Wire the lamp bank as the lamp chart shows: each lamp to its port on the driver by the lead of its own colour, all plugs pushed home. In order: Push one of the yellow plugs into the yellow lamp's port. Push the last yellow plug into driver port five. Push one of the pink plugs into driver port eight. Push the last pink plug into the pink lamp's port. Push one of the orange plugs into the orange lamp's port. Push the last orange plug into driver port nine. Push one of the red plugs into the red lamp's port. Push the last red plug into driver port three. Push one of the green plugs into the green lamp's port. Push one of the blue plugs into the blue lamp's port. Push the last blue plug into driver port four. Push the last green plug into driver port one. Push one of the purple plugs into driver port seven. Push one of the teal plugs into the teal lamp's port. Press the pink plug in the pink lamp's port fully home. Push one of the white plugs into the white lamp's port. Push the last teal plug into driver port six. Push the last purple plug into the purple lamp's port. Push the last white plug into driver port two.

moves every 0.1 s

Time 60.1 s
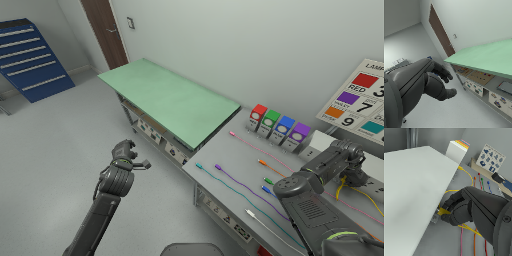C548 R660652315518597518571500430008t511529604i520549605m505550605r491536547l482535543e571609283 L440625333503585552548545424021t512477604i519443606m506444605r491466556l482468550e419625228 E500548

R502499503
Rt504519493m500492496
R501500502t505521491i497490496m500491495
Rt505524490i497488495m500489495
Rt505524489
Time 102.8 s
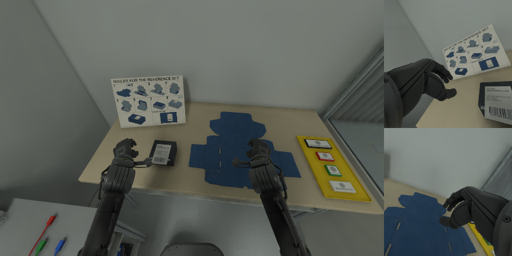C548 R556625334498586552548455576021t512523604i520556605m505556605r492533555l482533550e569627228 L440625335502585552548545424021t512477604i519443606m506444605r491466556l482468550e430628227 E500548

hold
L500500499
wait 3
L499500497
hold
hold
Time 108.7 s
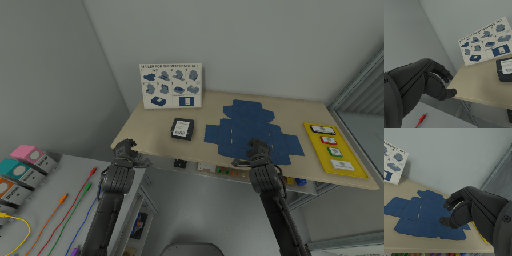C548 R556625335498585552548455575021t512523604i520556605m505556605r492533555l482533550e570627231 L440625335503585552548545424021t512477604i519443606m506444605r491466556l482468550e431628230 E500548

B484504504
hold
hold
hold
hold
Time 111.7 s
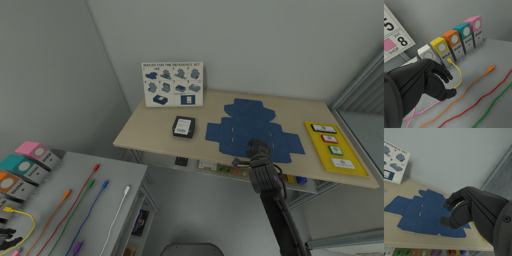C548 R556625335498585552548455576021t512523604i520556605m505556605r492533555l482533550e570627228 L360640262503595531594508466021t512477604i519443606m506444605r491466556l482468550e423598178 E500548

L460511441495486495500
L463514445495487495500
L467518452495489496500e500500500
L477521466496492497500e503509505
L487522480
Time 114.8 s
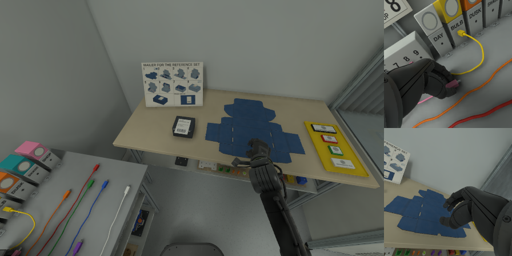C548 R556625335498585552548455576021t512523604i520556605m505556605r492533555l482533550e570627228 L349663253506597525597500475014t512475605i520448606m505447605r491466556l482468550e422606186 E500548

Lt500494500i500507500m500505500
Lt500494500i500506500m500505500
Lt500499499i500502499m500505500
Lt501489496i498506497m500504498r500500499l500500499
Lt502480492i497510496m500507496r500500497l501500498
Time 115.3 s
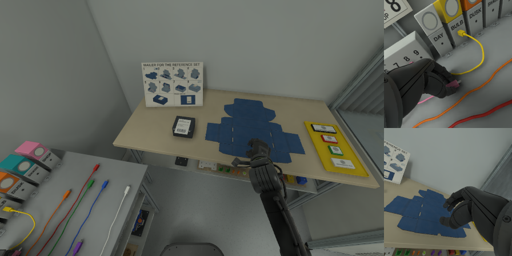C548 R556625335498585552548455576021t512523604i520556605m505556605r492533555l482533550e570627228 L349663253506597525597500475009t512473605i520452605m505451605r491467555l482468550e422606186 E500548

Lt504472488i497513495m499510494
L501500500l501499498
Lt503478491i498512495m499509496r500500498l501500498
Lt503482493i498510496m500507497r500500498l501500498
Lr500500498l500500498
Lr500500498l500500498
Lr500500498l500500498
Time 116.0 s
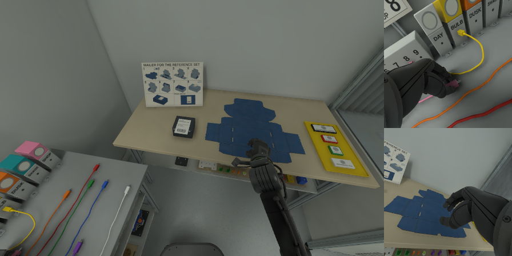C548 R556625335498585552548455576021t512523604i520556605m505556605r492533555l482533550e570627228 L349663253506597525597500475008t512472604i519451606m506451605r492467550l482467545e422606186 E500548

hold
L500498500r500499498l500499498
L500490500
L500481500
L501472500
L501468500t502482493i499510496r500499499l500499499
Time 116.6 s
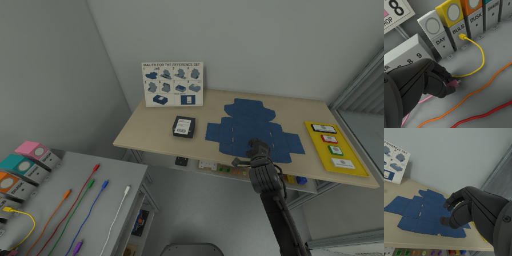C548 R556625335498585552548455576021t512523604i520556605m505556605r492533555l482533550e570627228 L349658253506597525597500475008t512471604i519451606m506451605r492466548l482466543e422605184 E500548

L501469500
L501473500
L501482500
Lm499508496r500499499
hold
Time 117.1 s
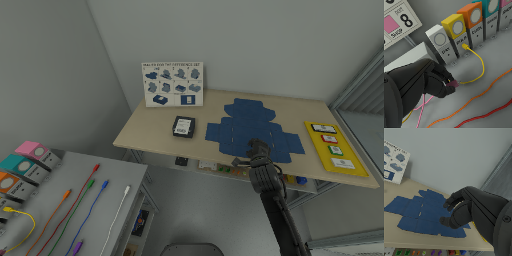C548 R556625335498585552548455576021t512523604i520556605m505556605r492533555l482533550e570627228 L349648253506597525597500475008t512472604i521452605m506450605r492465547l482465542e421602182 E500548

hold
hold
B503499500
B513498500
B527496500
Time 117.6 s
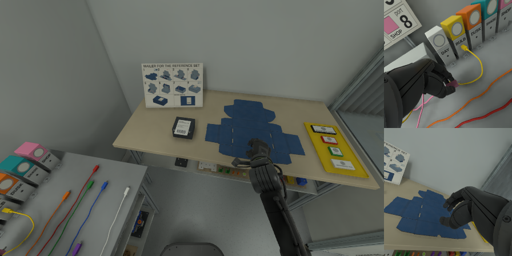C547 R556624336498585552548455575021t512523604i520556605m505556605r492533555l482533550e570627229 L349648254507596526597500475008t512472604i521452605m505450605r492464547l482465542e421602183 E500548

B540493500
L501500507 B550491500
B556491500
Lt504481493i498509497 B558491499
B557490499
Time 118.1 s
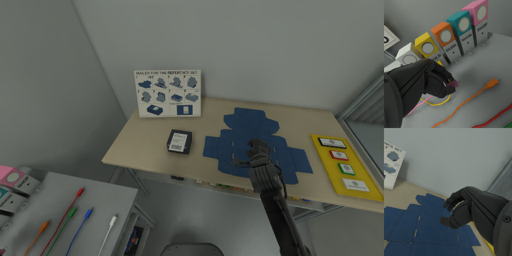C548 R556625334498586552548455576021t512523604i520556605m505556605r492533555l482533550e569627225 L349648253506597525597500475008t512472604i521452606m505450605r492464547l482465542e420602178 E500548

B551491500
B542493500
B530495500
B516497500
hold
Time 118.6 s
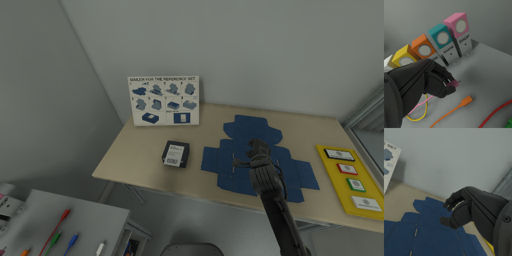C548 R556625333498586551548456576021t512523604i520556605m505556605r492533555l482533550e569627226 L349648252506597524597500475008t513471604i521451606m505451605r492464547l482465542e420601179 E500548

hold
hold
hold
hold
hold
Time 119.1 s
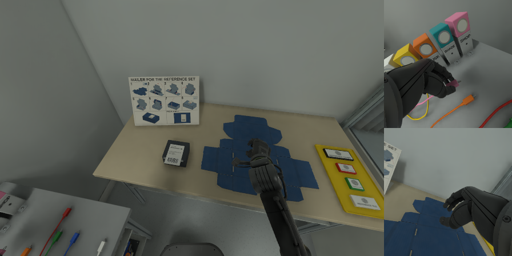C548 R556625335498586552548455576021t512523604i520556605m505556605r492533555l482533550e570627228 L349648253506597525597500475008t513471604i521451606m505451605r492464547l482465542e421602181 E500548

hold
hold
L500499499500496502500
L499499501500491503500
L499498502500484505500
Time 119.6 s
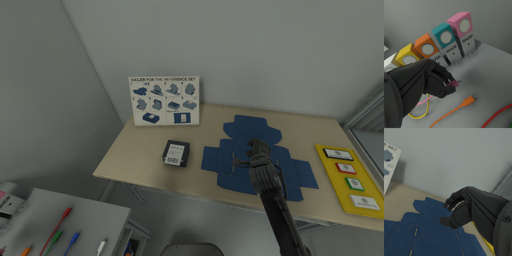C548 R556625335498585552548455576021t512523604i520556605m505556605r492533555l482533550e570627228 L348648253503597525598502480008t513471604i521451606m505451605r492464547l482465542e422603183 E500548

L499498502500480506500
L499497502500478507500i497511496
L499498503500477507500t503478491i497512495m499510495
L499498503500476507500t503476490i497513495m499511495
L500499504500476507500t503475489i497514494m499511494
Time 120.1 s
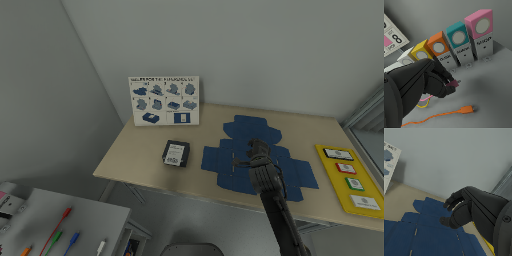C548 R556625335498585552548455576021t512523604i520556605m505556605r492533555l482533550e570627228 L347647254486596524599511512007t512471604i520452606m505451605r492464547l482465542e430615193 E500548

L502499504499476506500
L503499504499476505500
L504499505499475504500e510519537
L505500505499475504500
L504500507499475503500e508517545
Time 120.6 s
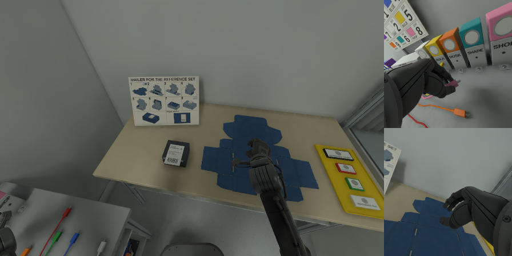C548 R556625335498585552548455576021t512523604i520556605m505556605r492533555l482533550e570627228 L348647256473595516588518544007t512471604i518451606m504451604r492464547l482465542e436624207 E500548

L503499510499475502500e517520565
L503499514500475500500e523519585
L503500518501475499500e524512596
L503501521501475498500e518502597
L502501524502475497500e511492593
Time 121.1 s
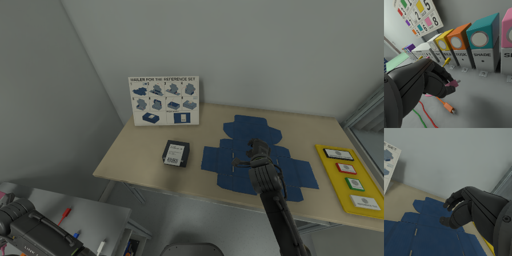C548 R556625335498586552548455576021t512523604i520556605m505556605r492533555l482533550e569627228 L348647261469595507567517573007t512471604i518451606m504451604r492464547l482465542e443630239 E500548

L500501528503476497500e504483588
L499501531504476497500e498476582
L497501535505476497500e492470577
L495501538506476497500t502475489m501510495e486465571
L494501541507477496500e482460565
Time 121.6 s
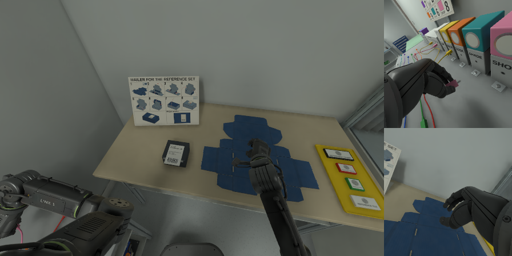C548 R556625334498586552548455576021t512523604i520556605m505556605r492533555l482533550e570627228 L347648275472596503539508592007t512471604i518451606m505451604r492464547l482465542e442620272 E500548

L494501541507479496500e480458557
L495500535506482497500e481463544
L497499527505487498500e485470531
L498499516503492499500t503479492i499512496m499509496e491481518
Lt502482494i500510497m499507497
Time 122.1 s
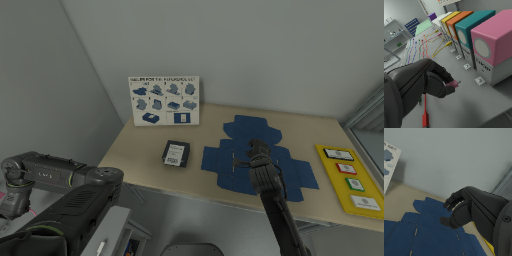C548 R556625334498586552548455576021t512523604i520556605m505556605r492533555l482533550e570627227 L345648287474597504519501598007t511471604i519452606m506450605r492464547l482465542e436607289 E500548

L500499502
Lt503482493i499509496m499508496
hold
L501499499
hold
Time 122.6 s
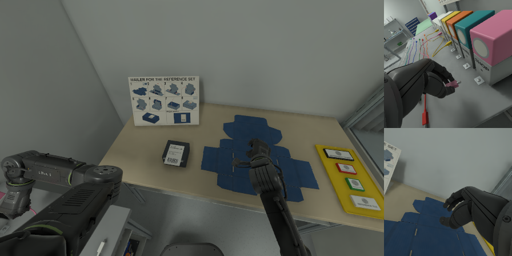C548 R556625334498586552548455576021t512523604i520556605m505556605r492533555l482533550e570627227 L345648287474597505518500598007t511472604i521452605m505450605r492464547l482465542e435606290 E500548

hold
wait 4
L492503499500495499500t505482493
L484507500500491499500e473487506
L474510501500488498500e459479507
L470510502500487498500t504479492i497510496m500509496e453474506
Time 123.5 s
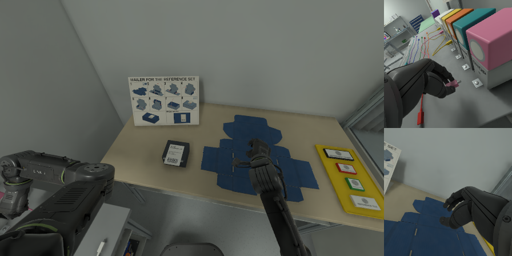C548 R556625334498585552548455576021t512523604i520556605m505556605r492533555l482533550e570627227 L341650287475597502510500599008t512471604i521452605m505450605r492464547l482465542e428603291 E500548

L471507503500490498500t504477491i497512496m500510495e455475501
L475503503501494499500t504475489i497513495m499512494e463478500
L482500502e474483500
L488498502i497514494e483487500
L493498501t504479492i498513495m500509496e489490500
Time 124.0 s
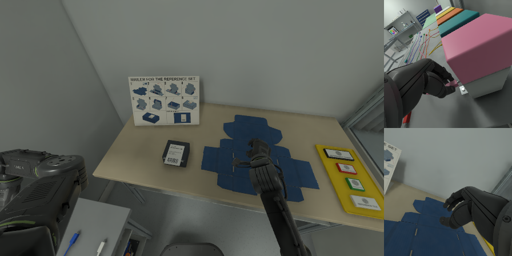C548 R556625334498585552548455576021t512523604i520556605m505556605r492533555l482533550e570627228 L332652289477597500501500600007t512471604i519451606m504451605r492464547l482465542e414594292 E500548

L495499501t503482494i499511496m501507497e491492500
L496500501e493493501
L496499501t503481493m500508497e493494501
Lt504478491i497511495m500510495e495495500
Lt506476489i497512495m499511494
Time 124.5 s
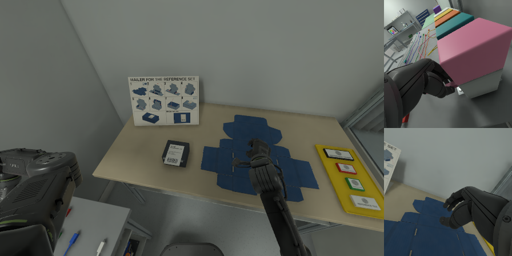C548 R556625334498586552548455576021t512523604i520556605m505556605r492533555l482533550e569627228 L329652289477597500501500600007t511471604i521452606m505450605r492464547l482465542e410591292 E500548

L498500499t506475489m499512494
Li497513495
Lt507475489
hold
Lt509465481i496519491m500517491r499500501l500500501
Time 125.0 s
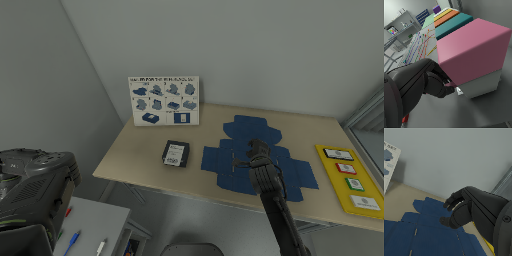C548 R556625334498586552548455576021t512523604i520556605m505556605r492533555l482533550e569627227 L329652289477597501501500600007t510471604i520452606m504450605r492464547l482465542e410591292 E500548

L497500501t510459474i496522488m500520488
L496501502t510458472i495524487m499522487e493495500
L494501503r500499500e491493499
L493501503t511459473e490492499
L492501503e490493497
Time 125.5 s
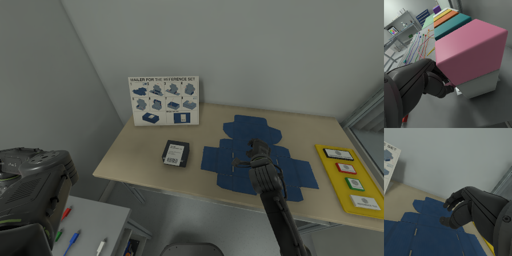C548 R556625335498585552548455576021t512523604i520556605m505556605r492533555l482533550e569627228 L328652290477597500501500600006t510470604i520452606m505450605r491464547l481465543e408589292 E500548

L492501502e490494497
L491501501e491494497
L492502501t509459472m498521487r500500499l500500499e493495498
L494502502
L495502503
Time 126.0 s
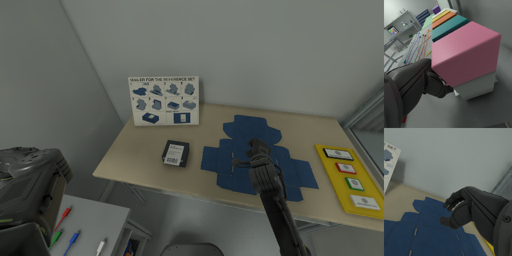C548 R556625335498585552548455576021t512523604i520556605m505556605r492533555l482533550e569627228 L326652291477597500501500600006t508469603i520452606m506449605r491464547l481465543e405587292 E500548

L496501504
Lt511461474m498523487e497496500
L496501503
L496501502
hold
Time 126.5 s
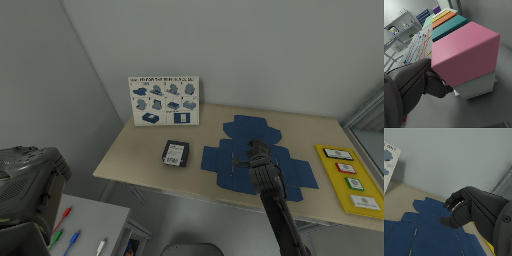C548 R556625335498585552548455576021t512523604i520556605m505556605r492533555l482533550e569627228 L326652291477597500501500600006t508468603i520451606m505449605r491464547l481465542e405587293 E500548

hold
hold
L499500500t505477490i498513495m499512495
L501500499500500500500t500501500i500501500m500501500
L501499498i500499500m500499500
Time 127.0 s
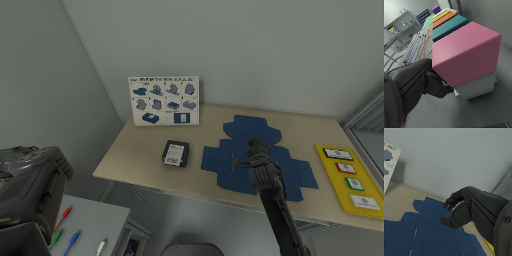C548 R556625335498586552548455576021t512523604i520556605m505556605r492533555l482533550e569627228 L327652290477597500500500600008t508470604i520450606m505448606r491464547l481465542e406587293 E500548

Lt500501500i499498500m500499500
L501499499t500501499i499498499m500498499
L502497498t500502499i499498499m500498499e502496504
L507490498t502507500i500493499m500494499r500501503l501501502
L514482497t503506501i500495500m500496500l501501504
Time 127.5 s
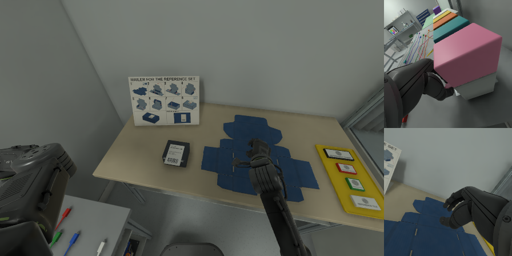C548 R556625334498586552548455576021t512523604i520556605m505556605r492533555l482533550e570627228 L328651290477597500501500600018t509475603i519445605m505443605r491464548l482466543e408585294 E500548

L526476495500504501500t503504501m500499500r500502506
L537474493500508502500t503502501m500502500r500500504l500501505
L543476491500511502500i500501500
L543479491500511502500r500500502l500501503e558488522
L534484492499509502500
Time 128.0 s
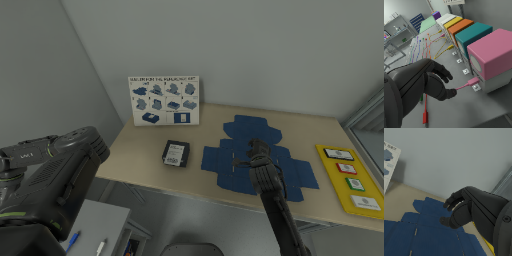C548 R556625334498586552548455576021t512523604i520556605m505556605r492533555l482533550e569627227 L342641287475597504512499599021t512478604i519444606m505444605r492465553l482467549e428581305 E500548

L524489494499507501500
L515494496r500500501
L509497497499502500500
hold
Lr500501501
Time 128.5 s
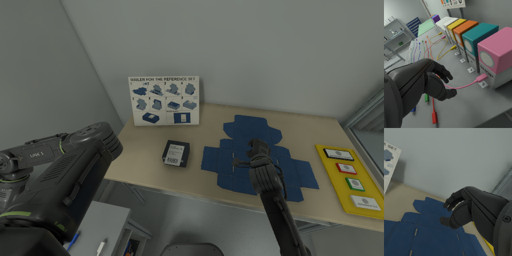C548 R556625334498586552548455576021t512523604i520556605m505556605r492533555l482533550e570627227 L348639286474597504517500598021t512478604i519444606m505444605r492465555l482468550e437579307 E500548

hold
L501499499
hold
hold
hold
hold
L501499498
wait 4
L500498500501501501500
L498494503502501502500e503503499
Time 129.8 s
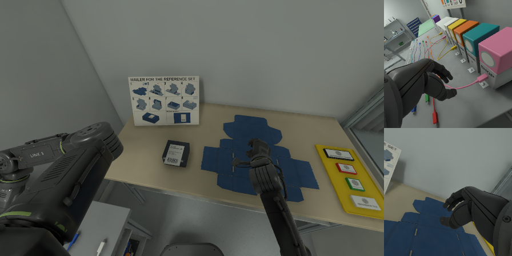C548 R556625334498586552548455576021t512523604i520556605m505556605r492533555l482533550e570627227 L348639286474597504517500598021t512478604i519444606m505444605r492466555l482468550e437579307 E500548

L497488508503502504500e507507498
L497481515505504506500e512512496
L498474525508506508500e517517494
L501467538512510509500e522521492
L507462551515515510500e526525489
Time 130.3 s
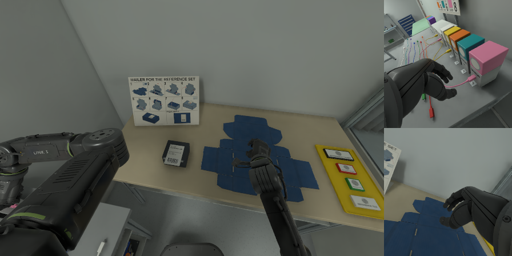C548 R556625334498586552548455576021t512523604i520556605m505556605r492533555l482533550e570627227 L347631294467593514524494597021t512478604i519444606m505444605r492466555l482468550e443584305 E500548

L506455547514519513500e523533483
L497445524507519519500e512547472
L489434501500519527500e498559459
L492428494495521532500e489566447
L508429504492528534500e485566436
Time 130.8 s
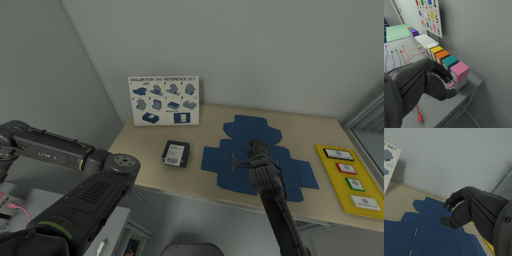C548 R556625334498586552548455576021t512523604i520556605m505556605r492533555l482533550e569627227 L344608304448580532549497587021t512478604i519444606m505444605r492466555l482468550e446603293 E500548

L532438521489535532500e485562426
L558455536486543528500e485555418
L580475549483551525500e483546414
L596495564480559523500e478535416
L609516573477566522500e473524423
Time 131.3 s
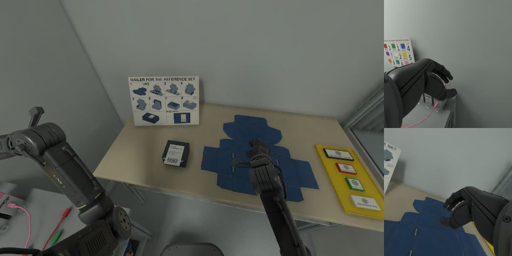C548 R556625334498586552548455576021t512523604i520556605m505556605r492533555l482533550e569627228 L366590320444565552583538541021t512478604i519444606m505444605r492466555l482468550e440625262 E500548

L620537569476568519500e470514430
L627554551476566515500e471507436
L625564527477561510500e473502442
L616566505479554505500e476498449
L599561490482545502500e478496457
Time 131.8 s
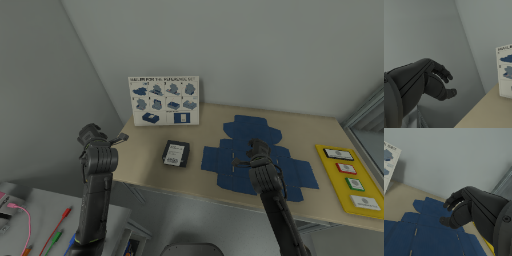C548 R556625334498586552548455576021t512523604i520556605m505556605r492533555l482533550e569627228 L417610340482577561569554452021t513478604i519444606m505444605r492466555l482468550e430628237 E500548

L579550482486535499500e482494467
L555536482490525499500
L532521487494516499500
L515510493497508499500
hold
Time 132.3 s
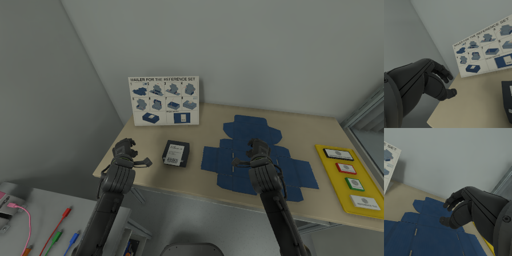C548 R556625335498586552548455576021t512523604i520556605m505556605r492533555l482533550e569627228 L440625334502585552548545425021t513478604i519444606m505444605r492466555l482468550e425627228 E500548

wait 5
L499499499
hold
hold
hold
L489501491499498499500
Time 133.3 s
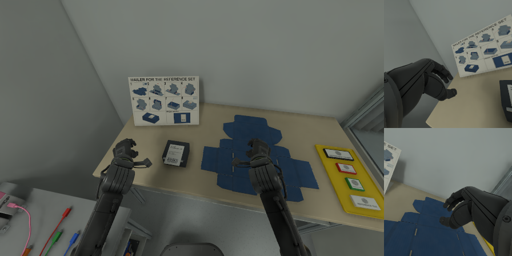C548 R556625335498586552548455576021t512523604i520556605m505556605r492533555l482533550e569627228 L440625334503585552547545424021t513478604i519444606m505444605r492466555l482468550e425627228 E500548

L476503483498495498500
L461506472497491496500
L451508465496489495500
L445509461495487494500
L443510460495487494500e483481458
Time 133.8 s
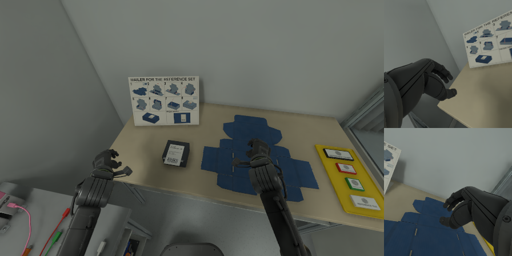C548 R556625335498585552548455576021t512523604i520556605m505556605r492533555l482533550e570627228 L423628322502588548560537429021t513478604i519444606m505444605r492466555l482468550e420623216 E500548

L442510459495486495500e484478459
L442510458495486495500
L443510456495486495500
L445510454495486495500
L447510452495485494500
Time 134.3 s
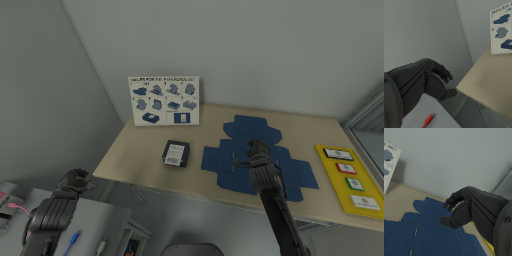C548 R556625335498585552548455576021t512523604i520556605m505556605r492533555l482533550e570627228 L400633305501591542575527439021t513478604i519444606m505444605r492466555l482468550e415613199 E500548

L448510451494485494500
L450510449494485494500e501473465
L452510447494485495500e502472467
L454511444495485495500e507473468
L456510443495485495500e519483473
